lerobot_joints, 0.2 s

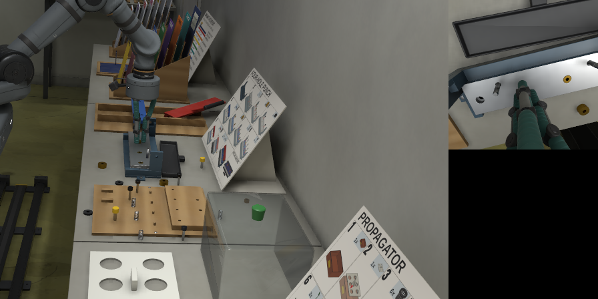R joints -54 30 39 97 -14 51 -20, 516 284 42, 0 0 -100, 50 -87 0, 12. Torso joints 710. Base. Camera 396 -1597 742, 19 92 -35, 98 -16 12
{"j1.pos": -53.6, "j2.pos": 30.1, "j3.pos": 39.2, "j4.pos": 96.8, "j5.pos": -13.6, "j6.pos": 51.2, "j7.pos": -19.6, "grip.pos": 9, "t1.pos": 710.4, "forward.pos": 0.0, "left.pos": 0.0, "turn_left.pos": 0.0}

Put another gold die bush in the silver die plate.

{"j1.pos": -53.7, "j2.pos": 30.0, "j3.pos": 39.2, "j4.pos": 96.9, "j5.pos": -13.6, "j6.pos": 51.1, "j7.pos": -19.5, "grip.pos": 3, "t1.pos": 710.1, "forward.pos": 0.0, "left.pos": 0.2, "turn_left.pos": 0.0}
